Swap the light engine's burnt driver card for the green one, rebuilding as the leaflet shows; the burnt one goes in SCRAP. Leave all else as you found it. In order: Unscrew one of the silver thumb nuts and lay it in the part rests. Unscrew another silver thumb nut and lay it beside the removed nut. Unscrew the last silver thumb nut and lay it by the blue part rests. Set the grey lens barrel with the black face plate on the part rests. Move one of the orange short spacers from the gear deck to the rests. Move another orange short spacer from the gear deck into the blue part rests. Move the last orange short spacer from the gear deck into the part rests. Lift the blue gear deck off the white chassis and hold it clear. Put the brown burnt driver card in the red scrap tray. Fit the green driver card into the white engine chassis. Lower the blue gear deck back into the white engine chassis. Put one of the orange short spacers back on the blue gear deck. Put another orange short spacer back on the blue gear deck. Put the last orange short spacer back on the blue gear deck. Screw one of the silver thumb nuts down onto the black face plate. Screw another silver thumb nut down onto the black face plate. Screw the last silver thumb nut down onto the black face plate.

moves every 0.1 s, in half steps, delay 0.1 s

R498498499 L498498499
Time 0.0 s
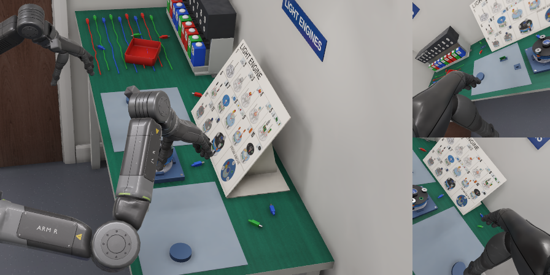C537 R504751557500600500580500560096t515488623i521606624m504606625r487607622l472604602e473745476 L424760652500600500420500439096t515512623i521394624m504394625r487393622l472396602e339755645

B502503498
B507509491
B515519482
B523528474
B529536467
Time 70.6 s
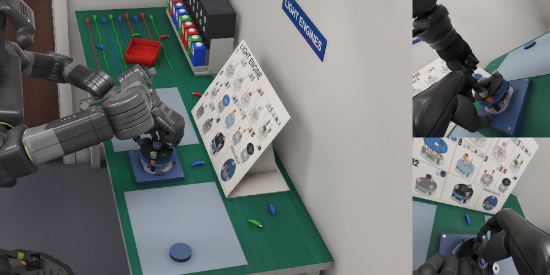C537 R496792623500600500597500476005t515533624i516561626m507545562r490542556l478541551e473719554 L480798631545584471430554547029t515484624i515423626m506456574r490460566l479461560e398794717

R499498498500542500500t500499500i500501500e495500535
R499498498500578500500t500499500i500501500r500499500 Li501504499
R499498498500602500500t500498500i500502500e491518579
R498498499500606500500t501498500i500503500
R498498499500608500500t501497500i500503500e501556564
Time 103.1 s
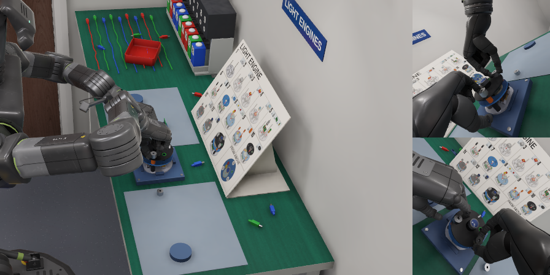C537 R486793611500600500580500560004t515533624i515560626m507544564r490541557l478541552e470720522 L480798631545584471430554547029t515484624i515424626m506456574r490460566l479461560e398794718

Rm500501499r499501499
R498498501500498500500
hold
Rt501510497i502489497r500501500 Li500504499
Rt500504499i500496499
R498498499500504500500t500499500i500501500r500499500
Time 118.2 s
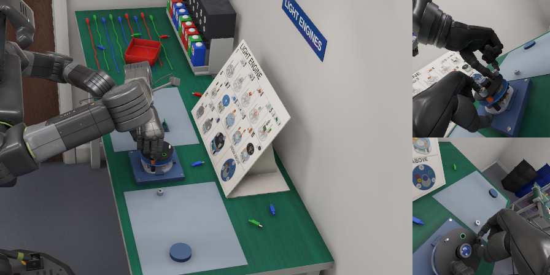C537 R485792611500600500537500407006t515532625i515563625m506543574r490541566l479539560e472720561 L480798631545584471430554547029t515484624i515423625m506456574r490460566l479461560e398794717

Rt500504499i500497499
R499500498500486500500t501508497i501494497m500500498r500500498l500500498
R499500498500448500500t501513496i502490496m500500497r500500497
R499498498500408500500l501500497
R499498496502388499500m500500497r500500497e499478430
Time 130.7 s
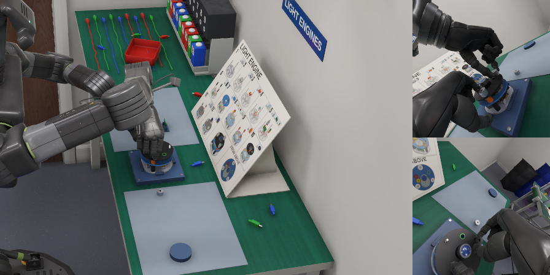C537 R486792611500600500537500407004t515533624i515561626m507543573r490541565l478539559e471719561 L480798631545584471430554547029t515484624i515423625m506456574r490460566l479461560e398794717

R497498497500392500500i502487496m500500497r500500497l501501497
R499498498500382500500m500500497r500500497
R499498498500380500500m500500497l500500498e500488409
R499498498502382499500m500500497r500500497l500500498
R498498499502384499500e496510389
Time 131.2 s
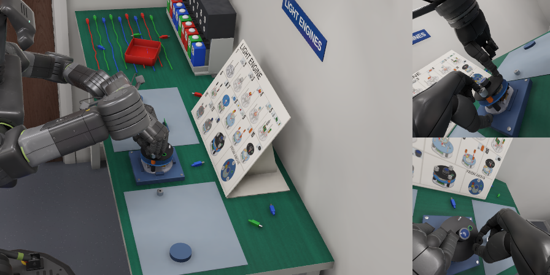C537 R486792611500600500597500475004t516533624i515560626m507544568r490541561l479540555e471715547 L480798631545584471430554547029t515484624i515423625m506456574r490460566l479461560e398794717

R498498499500382500500m500500497r500501497l500501498
R498498499499386498500e488526389
R498500499500388500500m500500497r499501498l500501498e483524401
R498498499502414499500e482510434
R499498498502454499500
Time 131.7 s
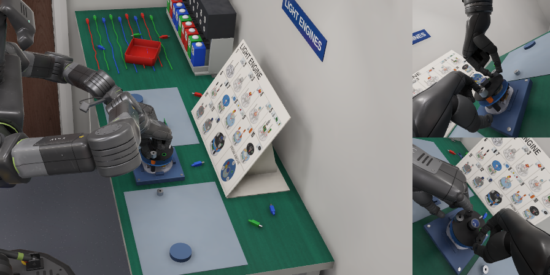C537 R485792611500600500575500566004t516533624i515560626m507544564r490542557l478541552e469719520 L480798631545584471430554547029t515484624i515423625m506456574r490460566l479461560e398794717

Rt500510497m500501499r500501499
Li500504500
hold
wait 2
Rt500505498i501493498
R498498499500508500500t500501500i500500501
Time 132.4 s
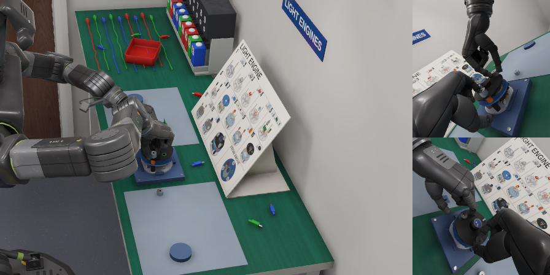C537 R486792610501600501567499574005t516533624i515560626m507545563r490542556l478542551e467719516 L480798630545584471430554547029t515484624i515423626m506456574r490460566l479461560e398794717

R498498499501544502500t500499500i500501500e513508523
R498498499501584502500t500498500i500501499
R498498501500608500500t500498500i500501499
R498498501500618500500t500497500i499502499e515474614
R500498500498620501500i499503500
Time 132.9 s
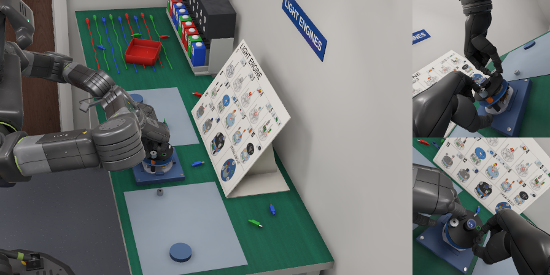C537 R485792610500600501596500526009t516531624i515563626m507545563r490542556l478542551e470719526 L480798630545584471430554547029t515484624i515423626m506456574r490460566l479461560e398794717

R500496500498620501500e503484617
R500498500498618501500t500499500i500502500m500499505r500498503l500499503 Li501504499
R498498499498618501500m500499504r500498506e493496602
R498498499498618501500m500498505r500500505l501497504
R498496499500614500500t499499500i500499500m499500506r500500503l501499504
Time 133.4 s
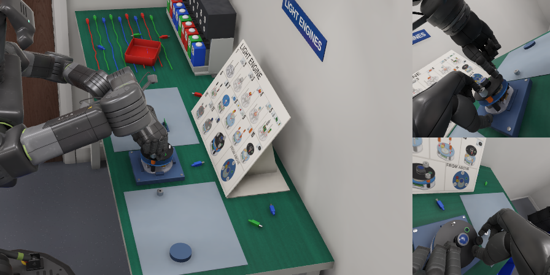C537 R485792610500600501572501431012t516528624i515567626m507544567r490540560l478540554e471716552 L480798631545584471430554547029t515484624i515423625m506456574r490460566l479461560e398794717

R498498499500576500500r500500502l500500503
R499498498500534500500m500501504r500500502l500500503 Li500505500
Rm500500502r500500502
Rm500500502r500500502
Rr500500502l500500501
Rt500504500i500494500
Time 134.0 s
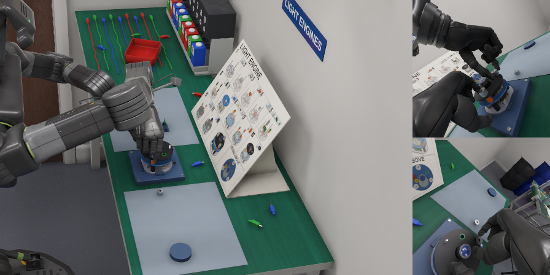C537 R485792611500600500535500406012t515528624i515566626m506543574r490541565l479539559e471719561 L480798631545584471430554547029t515484624i515423625m506456574r490460566l479461560e398794717

Li501505500
Rt500504500i501493499
Rt500504500i500498499
Rt500504500
R499500498500498500500t500502499i501495499
R499500498500482500500t501506498i502490498m500500498r500500498l501500499e496490495
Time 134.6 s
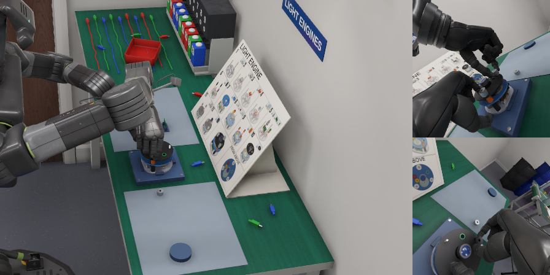C537 R485792611500600500535500406006t515532625i515562626m506543574r490541566l478539559e471719561 L480798631545584471430554547029t515484624i515423626m506456574r490460566l479461560e398794717

R499500498500446500500t501510497i502486496m500500497r500500497l501500497
R499498498501416498500t501510497m500500497
R499498498502402499500m500500497r500500497l501500497
R498498499500402500500m500500497r500500497l501501498e499484436
R498498499500402500500m500500497l501501498 Li500506499
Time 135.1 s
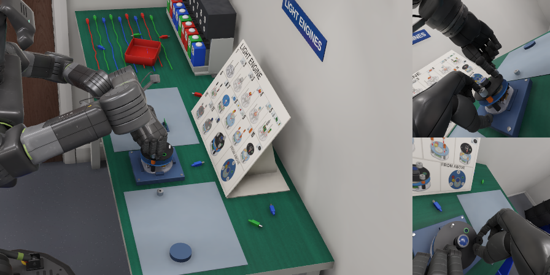C537 R486792610500600501580501440004t515532624i516560626m506544570r490541562l479539556e471716554 L480798631545584471430554547029t515484624i515423626m506456574r490460566l479461560e398794717

R498498499499402498500m500500497r500500497l500500498e498494418
R499498498500402500500
R499498498500402500500m500500497r500501497l500500498e494510404 Li500505500
R498500499500402500500
R498498499502402499500m500500497l500501498
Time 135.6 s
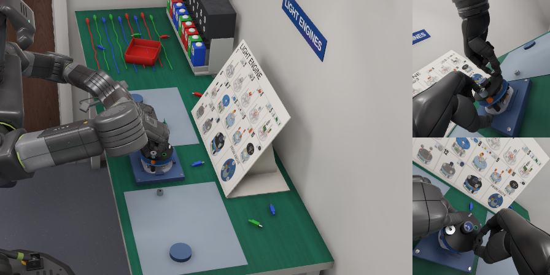C537 R486792611500600500598500521005t516532624i516560626m507544566r490541558l479540553e471716533 L480798630545584471430554547029t515484624i515424625m506456574r490460566l479461560e398794717

R498500499500400500500r499501498e487528414
R499498498502418499500
R499498498502454499500m500501498r500501499l500501499
hold
hold
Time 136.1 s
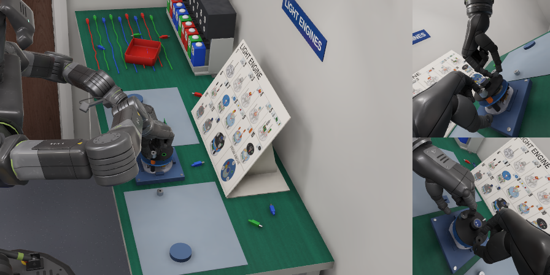C537 R486792611501600501566499575005t516532624i516560626m507545563r490542556l478541551e468721516 L480798630545584471430554547029t515484624i515424626m506456574r490460566l479461560e398794717

Li501504499
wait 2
Rt500506498i501493498
R498498499500506500500t500501500i500499500
R498498499498538501500t500499500i500501500 Li501505500
R498498499498574501500t500498500i500501500e510476559
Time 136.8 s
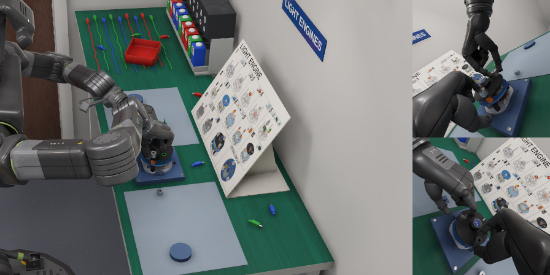C537 R486792610500600501569499572006t516532624i515561626m507545562r490542556l478541551e468721516 L480798630545584471430554547029t515484624i515423625m506456574r490460566l479461560e398794717

R498498501500594500500t500498500i500501500
R500498500500600500500t500497500i500502499e511470592
R500496500500600500500i499503499
R498496501499600498500t500499500m500500501
R498498501500600500500i500502500m500500502r500498503l501498502e504494596
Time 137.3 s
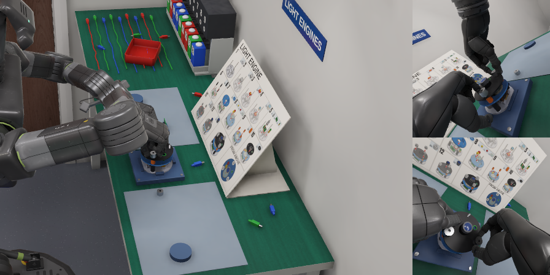C537 R486792610500600500600500500011t516528624i515565625m507545562r490542556l478541551e470715534 L480798631545584471430554547029t515484624i515423625m506456574r490460566l479461560e398794717

R498498501500600500500m500499507r500498506l500498505
R499498498500600500500t499499500m500497506r500499505l500499504e499504579 Li500505500
R498500499500598500500m500499507r500500503l500499506
R499498498500600500500m500500505r500500502
R498500499501594502500r500500502l501500504e495510551
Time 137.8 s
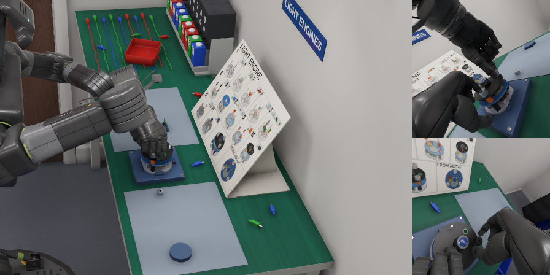C537 R485792610500600500565500424012t515528624i515566625m507543570r490541562l478539557e471716555 L480798631545584471430554547029t515484624i515423626m506456574r490460566l479461560e398794717

R499498498500560500500r500500502
R499498498500526500500m499501502r500500502
Rr500500502
hold
R499498498r500500502
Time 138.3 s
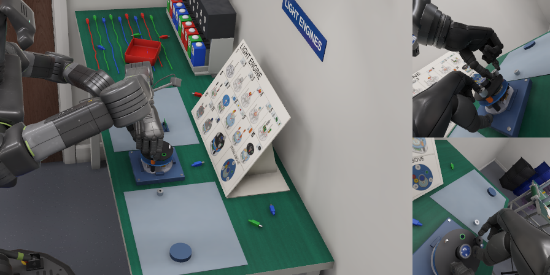C537 R485792610500600500534500406012t515528624i515566625m506544574r490541565l479539560e470717562 L480798631545584471430554547029t515484624i515423626m506456574r490460566l479461560e398794717

Rt500504500i500496500
hold
R499496498t500504500i500495500
Rt500503500i500495500
Rt500499500i500495500
Rt500503499i500496499r500500499
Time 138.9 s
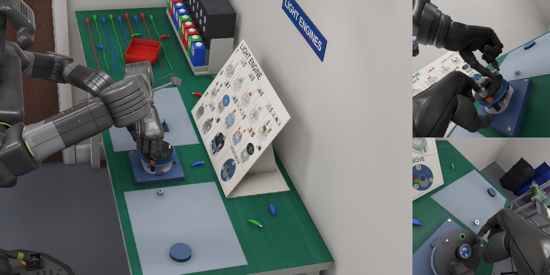C537 R485792611500600500535500406007t515531624i515562626m506544574r491541566l479539560e470717562 L480798631545584470430554547029t515484624i515423626m506456574r490460566l479461560e398794717

R499500498500478500500t501507498i501493497m500500497r500500497l500500498
R499500498500444500500t501512497i502490496
R498498499502414499500t501511497m500500497r499500497l501500497e498478455
R498498499502404499500t500509498i501492498m500500497r499500497
R499498498499402498500t500505499i501495499m500500497r500500497l501500498
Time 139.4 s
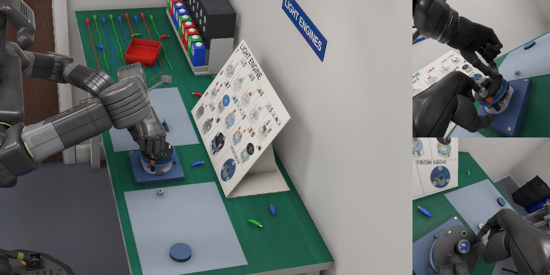C537 R486792611500600500563500422005t516532624i516560625m506544572r490540563l479539558e470715558 L480798631545584470430554547029t515484624i515423626m506456574r490460566l479461560e398794717

R499498498499404498500m500500497r500500497l500500498e501492427 Li501505499
R499498498500402500500t500504499i501496499m500500497l500500498
R499498496500402500500t499505499i500495499m500500497r500501498l500501498e497504407
R499498496500402500500t499506498i500494498
R499498496500402500500t499508498i501493498m500500498r500501498l500501499e493522400
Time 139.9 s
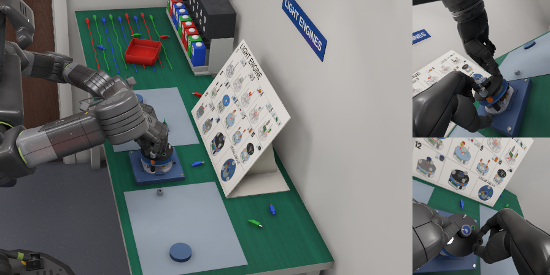C537 R485792611500600500600500495006t516532624i516561626m506545567r490540560l479540554e470714539 L480798631545584471430554547029t515484624i515423625m506456574r490460566l479461560e398794717

R499498498502424499500t499509497i501492497m500500498l500501498
R499498498502458499500t499510497i502491497m500500497r500501498 Li500505500
Rt499511497i502490497l500501498
R499498498t499510497
Rr499501499
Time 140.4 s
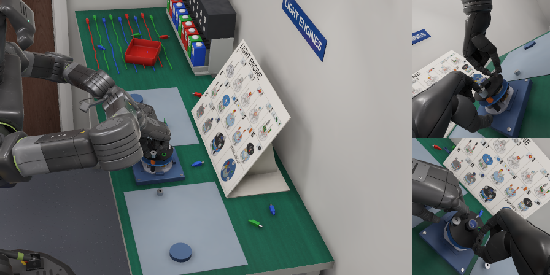C537 R485792611500600500588499547005t516533624i516560625m506545563r490542557l478541552e469718524 L480798630545584471430554547029t515484624i515423625m506456574r490460566l479461560e398794717

hold
hold
Rt499505499i500495499
R499498498500508500500t499500500i499500500r501500500
R499498498500538500500t500499500i500501500e502484539
R499498498500572500500t500498500i500502500
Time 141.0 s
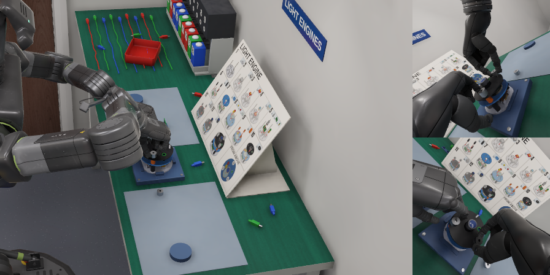C537 R485792610500600501591500542006t516532624i516561626m506545563r490543556l478542551e469718524 L480798630545584471430554547029t515484624i515423625m506456574r490460566l479461560e398794717

R498498501500594500500t500498500i500502500e506478598
R498498501500598500500t500498500i500503500
R498498501500600500500m500500501r500499501l500500501e500488598
R498498501500598500500m500498504r499500503l500499501
R498498499498600501500t500499500i499501500m500499507r499499504l501498505
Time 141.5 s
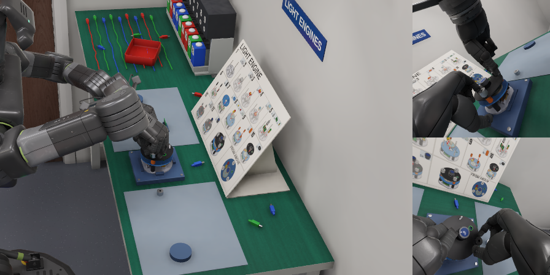C537 R486792610500600501594500465011t515529624i516565626m506544564r491542557l478542551e470713544 L480798631545584471430554547029t515484624i515423625m506456574r490460566l479461560e398794717

R498500499499598502500m500500505l500499503
R499498498500598500500m500500503r500497504l501499505e500518560
R499498498500590500500m500500502r500498504l500499504
R498498499500560500500m500500502
R499500498500526500500m500500502r500500502
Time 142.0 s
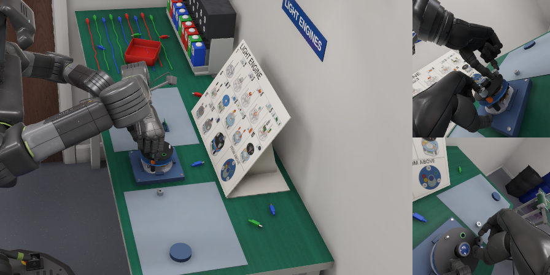C537 R485792611500600500539500408011t515528624i515566626m506543570r490539564l478539558e470717561 L480798631545584470430554547029t515484624i515423625m506456574r490460566l479461560e398794717

Rm500500502r500500502l501500501
Rm500500502r500501502
Rm500500502
Rt500501500i500497500m500501502
Rt500505500i501493500
R498496499 Li501505499
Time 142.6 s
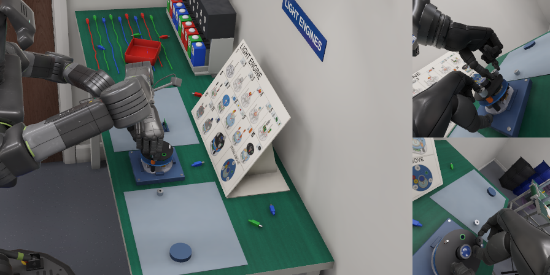C537 R485792611500600500534500406010t515529624i515564626m506543574r490540566l479539559e471718562 L480798631545584471430554547029t515484624i515423625m506456574r490460566l479461560e398794717

Rt500504500i501493499
Rt500501500i500496499
Rt500505498i501492497m500500499r500500499l500500499
R499498498500496500500t501510497i502488496m500500497r500500497l500500497
R499498498500466500500t501511497i502487496
R499498498500426500500t501511497m500500497r500500497e497480468
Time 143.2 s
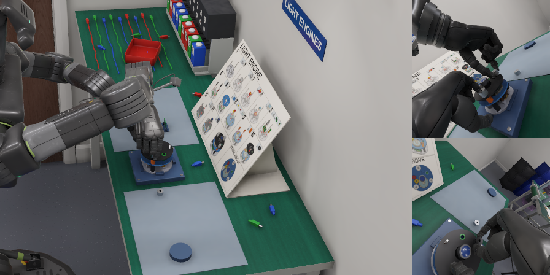C537 R486792611500600500536500407005t515532624i516560626m506544572r490540564l479539557e471718562 L480798631545584471430554547029t515484624i515423625m506456574r490460566l479461560e398794717

R498498499500402500500m500500497r500500497l501501498
R498498499500394500500m500500497l501501498 Li500505500
R498498499502394499500m500500497r500500497l501501498e499486421
R499498498502392499500t500510497m500500497r500500497l500500498
R499498498500394500500 Li501505500
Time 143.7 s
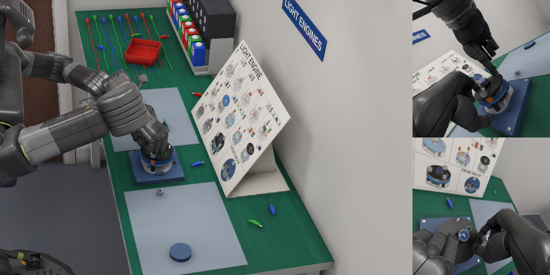C537 R485792611500600501594500466005t516532624i516560626m506544568r490540560l479540554e470714549 L480798631545584471430554547029t515484624i515423625m506456574r490460566l479461560e398794717

R499498496500394500500m500500497r500501497l500500498e496516397
R497498497500394500500
R497498497500394500500m500500497l500501498
R499500496500402500500e487530416
R499500498502410499500m500501498r500501499l500501499e484518436
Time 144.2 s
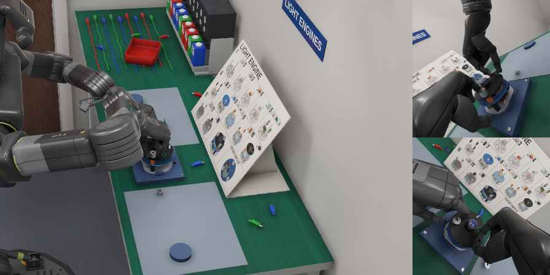C537 R485792611500600500584500554005t516532624i516560626m507544564r490541557l479541551e469718524 L480798631545584471430554547029t515484624i515423625m506456574r490460566l479461560e398794717

R499498498502426499500e485504461
R499496498502458499500 Li500504500
Rt500510497i502487496r499502499
Rt500509497i502489496
R500500500t499505499i501493498
